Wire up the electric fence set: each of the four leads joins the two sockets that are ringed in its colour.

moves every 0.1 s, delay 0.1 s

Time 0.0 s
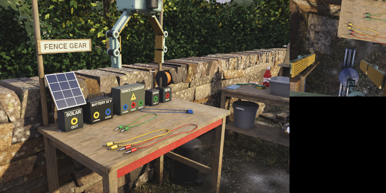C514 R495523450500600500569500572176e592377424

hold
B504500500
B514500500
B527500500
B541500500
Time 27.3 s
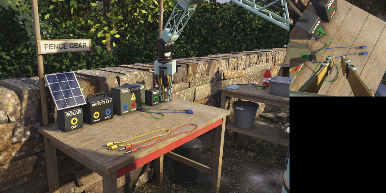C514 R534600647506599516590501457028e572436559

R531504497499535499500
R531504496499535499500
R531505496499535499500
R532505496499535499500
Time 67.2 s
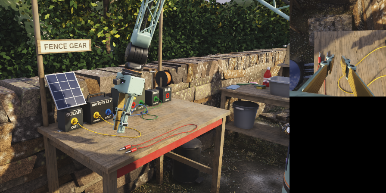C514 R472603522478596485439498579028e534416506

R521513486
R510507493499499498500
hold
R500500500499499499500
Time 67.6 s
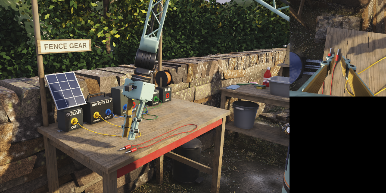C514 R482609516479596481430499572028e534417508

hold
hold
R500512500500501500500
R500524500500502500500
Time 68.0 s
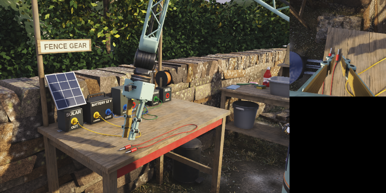C514 R482609516480596480429500571028e534417508

R500529500
R501522500
R501511501
hold
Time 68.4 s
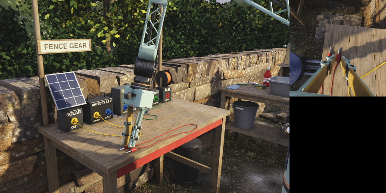C514 R482618516480596480431500572028e530425511

R499500500
R499501500500500500472
hold
R500500500
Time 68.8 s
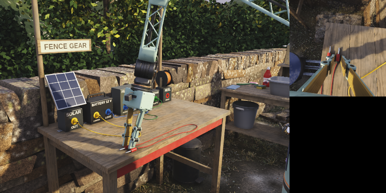C514 R482619516480596481431500572028e530426511

hold
hold
R500500500
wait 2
R500487504
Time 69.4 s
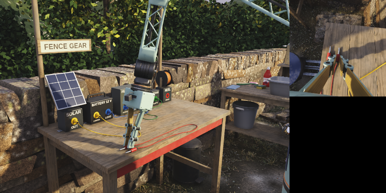C514 R482619516480596481431500572014e530426511

R500474510500501500500
R501463523500504500500
R501463537500506499500
R502467550499508499500
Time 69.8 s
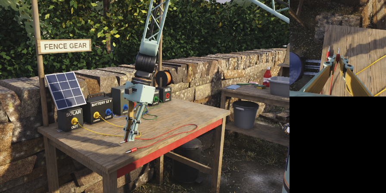C514 R482610520479596482432499574014e535419511

R502472558500510500500
R502477561500511500500
R503477561501512500500
R505478561501513500500
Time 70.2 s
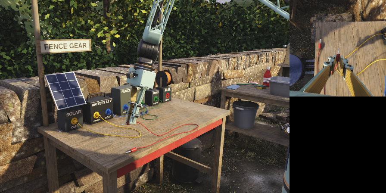C514 R483598542477596483443501582014e546414519

R508481561501513500500
R512485562502513500500
R517488562502514500500
R521492560502515501500
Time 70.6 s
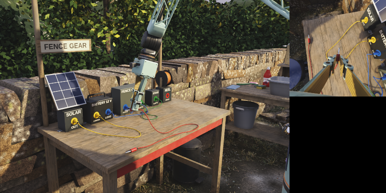C514 R487590568476596487458502591014e555413529

R524495559501515501500
R528500559501515500500
R531502558502515500500
R533505556502516500500
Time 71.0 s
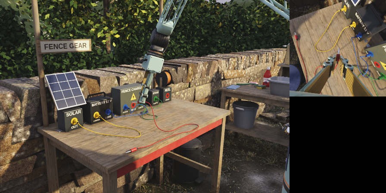C514 R497587592473596492478502598014e566415539

R535507554502516499500
R536509554501516499500
R535508553502515500500
R536508554502516500500
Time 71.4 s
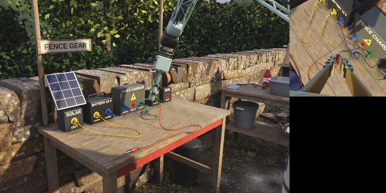C514 R511590615472596498500502600014e575420550

R536509553502516499500
R536509554502516499500
R536508553502515499500
R536508553502515500500
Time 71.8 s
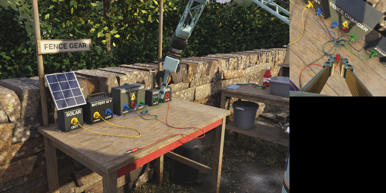C514 R527593637473596505522502598014e585426560

R536508554502516500500
R536509554502516500500
R535509553502516499500
R535509553502516499500
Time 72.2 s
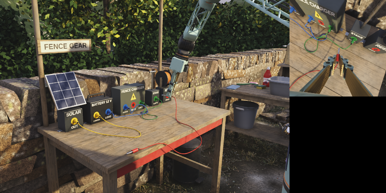C514 R542596659474596510543502590014e595435569

R535509554502516499500
R533511554502515500500
R527514552502514500500
R509521546503510500500
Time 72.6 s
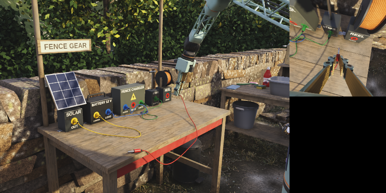C514 R557599681478596514561502579014e603447578

R493525538503506500500
R482522528
R480513519
R486504510
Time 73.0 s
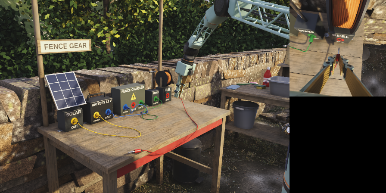C514 R558607697480597516569502573014e603466585

hold
hold
R499500499501500500500
hold
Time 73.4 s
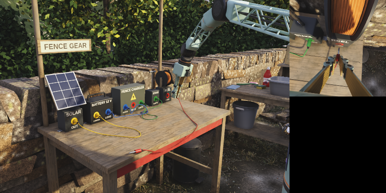C514 R555608699480596519569500573014e601469585

hold
hold
hold
R495499505
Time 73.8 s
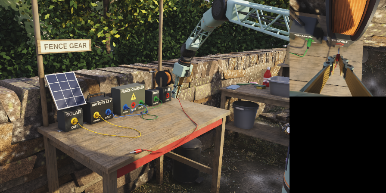C514 R554609699480596519569500572014e601469585

R491499509
R490500509
R491502508
R490500509
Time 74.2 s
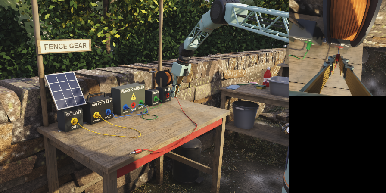C514 R552608702480596518569500573014e600474586

R488500511
R488500511
R487501513
R488500511
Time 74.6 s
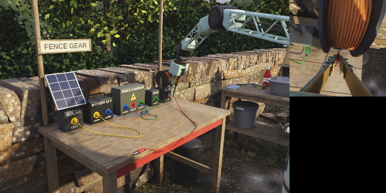C514 R548608705481596518569500573014e598482587

R489500512
R493500507
hold
hold
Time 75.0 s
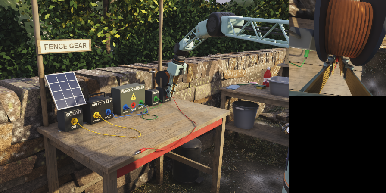C514 R546608707482597517569500573014e596488587

hold
R498499503
R501500500
R501499500
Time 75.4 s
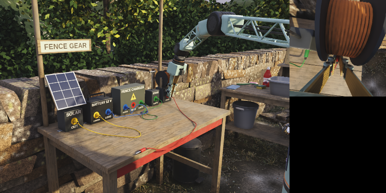C514 R546608707481597518569500573014e596487587

hold
R500499500
hold
R500500500500500501514
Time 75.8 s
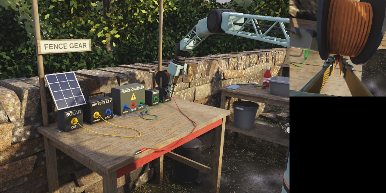C514 R546608707481596519569500572014e596484587

hold
R500500500500500500500
hold
R501498499
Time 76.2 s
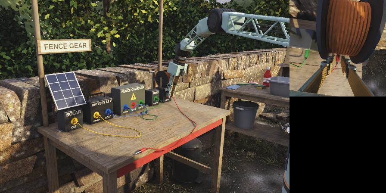C514 R546608707480596519569500572028e597484587

R505488495
R509477489
R509471475499497499500
R505472463499493499500
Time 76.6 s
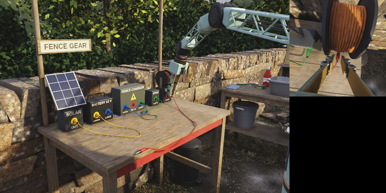C514 R548604705479596520569500572028e598476586

R496482450499489499500
R489493441498487499500
R484502436497485498500
R482503435497484498500
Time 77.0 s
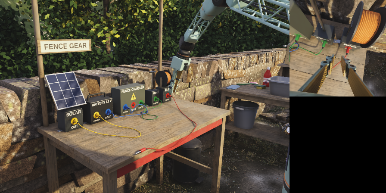C514 R547596687477596518559499581028e598451578

R482502434497483498500
R482503434497483498500
R482503435496484498500
R482503434496484498500
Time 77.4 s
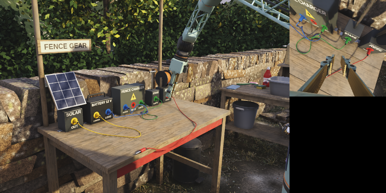C514 R540597660476596513540497592028e592436569

R482503435497483498500
R482504434497483498500
R482504435497484498500
R482504435497484498500
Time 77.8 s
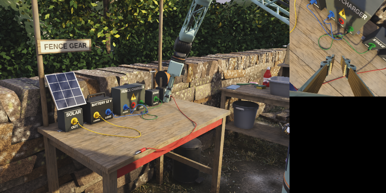C514 R533598634476597507518497598028e586426560

R482503434497483499500
R482503435497483499500
R483503435497484499500
R482503434498484498500
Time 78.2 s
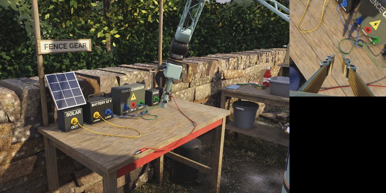C514 R526599607477597501496498600028e578419550

R482503435498483498500
R482504435498483499500
R482504436498484499500
R482503434498484499500
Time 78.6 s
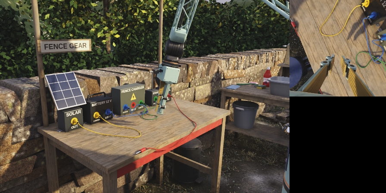C514 R518601581479598496474498596028e568413540

R482502435498484499500
R483504435498484499500
R483503435498484499500
R483503435499484499500
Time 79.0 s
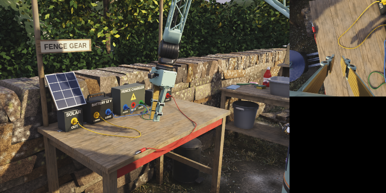C514 R511602554482598492453498588028e557410528

R483503436499484499500
R483504436499484499500
R483507439499486499500
R484510442499489499500
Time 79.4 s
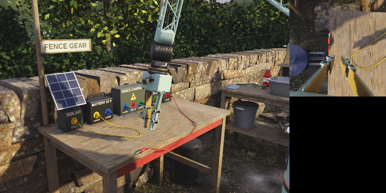C514 R504603528486599490434499575028e546408513

R488513453498492500500
R491514468
R495509485
R498504494
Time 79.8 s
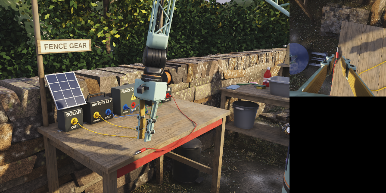C514 R499608508489599489426499567028e536411501

R500500499499500500500
R500500501
hold
hold
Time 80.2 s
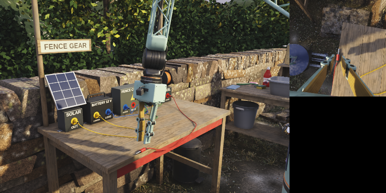C514 R498609507489599488426500567028e535412501

R500509501500498500500
R500520502500496500500
R500527503500496500500
R500524502
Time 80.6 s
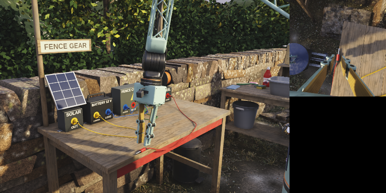C514 R498613507489599487424500565028e533415503

R500515501500499501500
hold
R500500500500500500472
hold
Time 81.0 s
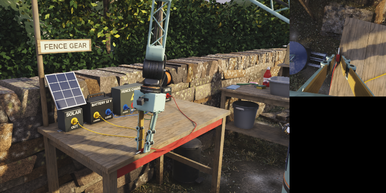C514 R498619508489598486422500563028e530421506

hold
hold
hold
hold
